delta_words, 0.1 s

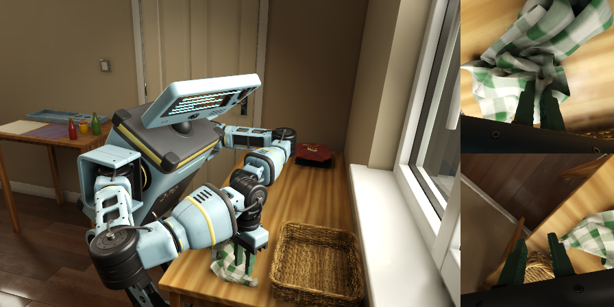R 52 579 692, 0 100 0, -66 0 76, 29. L 45 673 928, -6 99 -9, 74 10 66, 9. Base. Camera 1508, 1 37 93, 100 -3 0

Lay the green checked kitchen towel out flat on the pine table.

R close 1 L up 13 away 4 tipnear 1 cw 4 close 4 B500500500
